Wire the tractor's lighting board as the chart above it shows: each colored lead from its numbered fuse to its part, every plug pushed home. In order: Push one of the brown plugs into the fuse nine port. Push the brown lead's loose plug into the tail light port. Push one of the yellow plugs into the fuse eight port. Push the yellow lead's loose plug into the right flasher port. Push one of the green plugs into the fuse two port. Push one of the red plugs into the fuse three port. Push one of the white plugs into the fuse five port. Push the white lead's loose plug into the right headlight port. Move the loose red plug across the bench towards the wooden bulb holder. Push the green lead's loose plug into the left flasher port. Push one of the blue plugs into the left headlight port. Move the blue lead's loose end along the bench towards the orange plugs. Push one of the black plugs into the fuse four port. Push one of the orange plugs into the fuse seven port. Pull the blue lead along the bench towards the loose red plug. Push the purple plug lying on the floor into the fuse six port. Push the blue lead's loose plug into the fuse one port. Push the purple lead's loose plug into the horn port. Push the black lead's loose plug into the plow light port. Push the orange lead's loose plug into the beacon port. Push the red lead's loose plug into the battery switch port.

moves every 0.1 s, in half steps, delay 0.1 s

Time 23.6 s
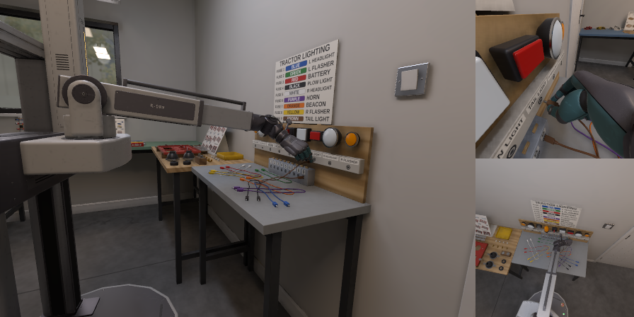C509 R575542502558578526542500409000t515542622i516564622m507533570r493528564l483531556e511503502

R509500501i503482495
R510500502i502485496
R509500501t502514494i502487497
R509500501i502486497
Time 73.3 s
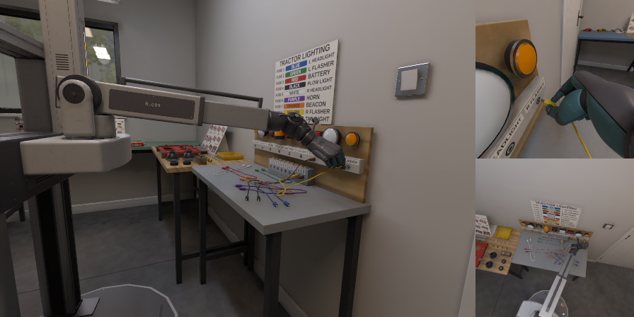C509 R592541461557578526542500409000t519540621i516562622m507532570r492528564l483531556e525501467

R498500499501482498500
R498500499501482498500
hold
R499500497500496500500
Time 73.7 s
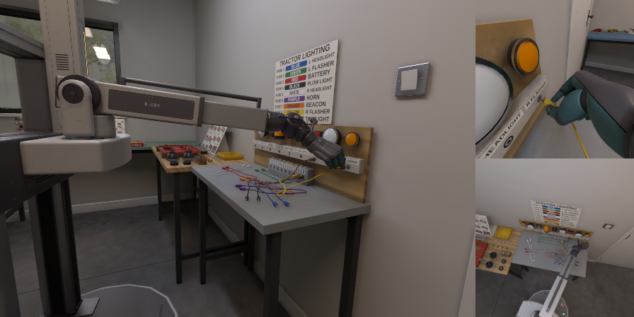C509 R591541461554578533553500415000t518540621i516562622m507532570r492528564l483531556e523502462

R501500498
hold
hold
R504500501
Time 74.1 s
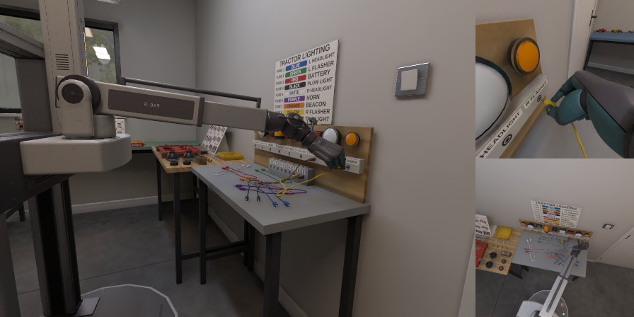C509 R591541461553578533553499416000t518540621i516562622m507532570r492528564l483531556e523502462

R508500498
R512500501
R510500502
R509500504
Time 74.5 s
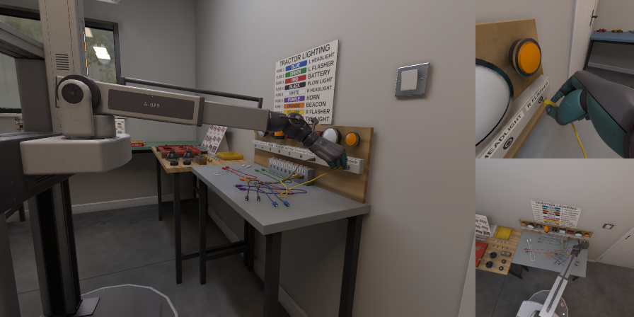C509 R593541461553578533553500416000t518540621i516562622m507532570r492528564l483531556e524502462

R506500502t499511496i502487497l500500501
R504500501t500513495i502485496
Rt501516493i503481494
Rt502519491i504479493
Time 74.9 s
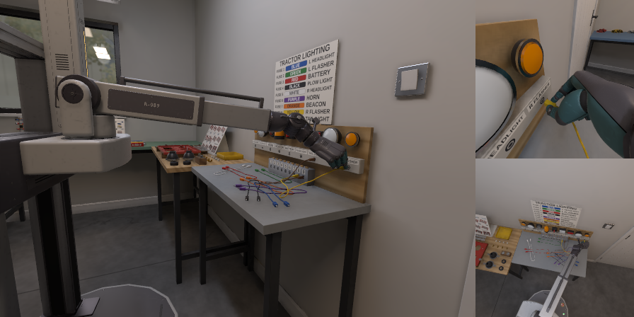C509 R594541461553578533553500415000t517540621i516562622m507532570r492528564l483531556e525502462

Rt502521490i504477492
Rt503527485i505471488
R505500503t503529484i505469486
R506500502t504530484i506468486
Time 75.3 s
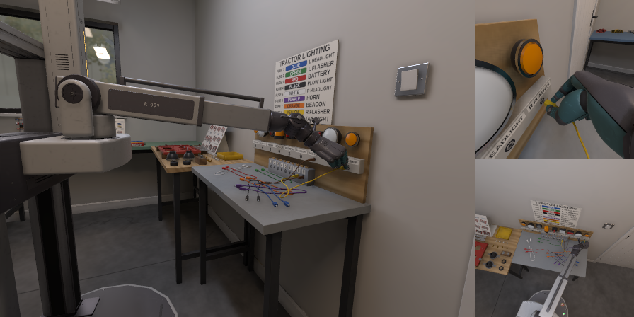C509 R594541461553578533553499415000t518540621i516561622m507532570r492528564l483531556e526502463

R508500503
R510502507t503530483
R510502510
R511502512
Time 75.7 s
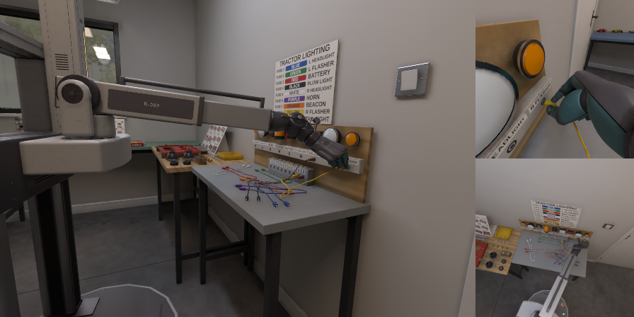C509 R594541462553578533553499415000t517541621i516561622m507532570r492528564l483531556e526502463

R510502514
R510504514
hold
R513504509
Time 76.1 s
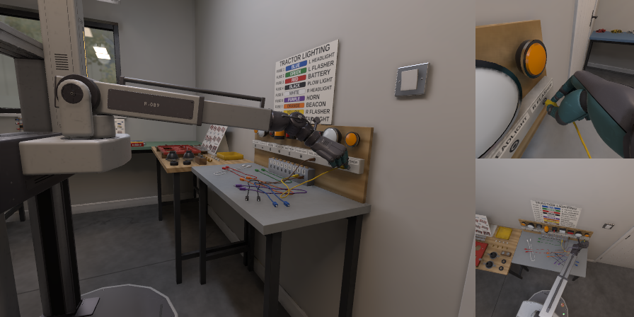C509 R594540462554578533553499415000t517541621i516562622m507532570r492528564l483531556e527502464

R514504507
R514504505t505528485
hold
hold
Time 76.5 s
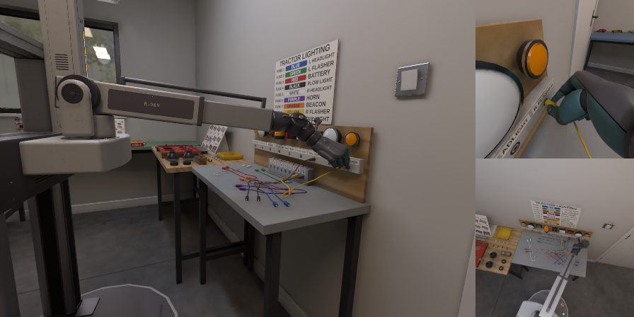C509 R596541462554578533553499415000t517541621i516562622m507532570r492528564l483531556e528502464

Rt504527485i506468487
Rt504526486i506469487
Rt503520491i504477492
R507502505t501507497i501492498r500500499
R505502503t500499500i500501500r500500499
R502502501r499500500
R502500497t500499500r499500500
